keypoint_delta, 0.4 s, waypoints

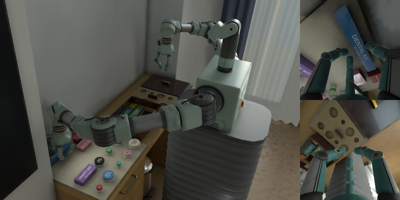R 123 758 1602, 0 100 0, 100 0 -9, 26, tips 0 -21 147, 18 10 147, -18 10 147. L -347 950 1036, -2 100 1, -91 -2 42, 36, tips 0 50 147, 11 -7 147, -12 -7 147. Base. Camera 985, 3 52 85, 100 -5 0

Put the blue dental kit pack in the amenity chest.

R500500500496500500505500499t500499500i500500500m500500500 L498499501502502499510499495t500501500i500500500m500500500 B500500500
